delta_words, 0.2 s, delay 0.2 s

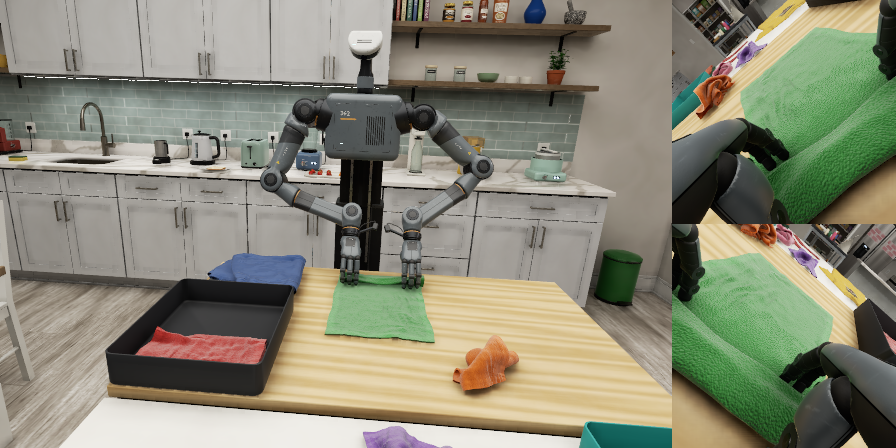R 80 585 1370, 0 100 1, -7 1 -100, 75, tips 17 1 124, 28 93 125, 6 93 125, -17 92 121. L 265 585 1348, 1 100 -1, 8 1 100, 76, tips 17 -1 124, 28 -94 125, 6 -93 125, -17 -93 121. Base. Camera 1388, 1 28 96, 100 -3 0

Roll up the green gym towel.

R right 1 up 1 away 10 tipaway 0 close 13t500506499i499492499m500492499r500492500 L right 1 up 1 away 10 tipaway 0 close 15t500493499i499509500m500508500r500507500
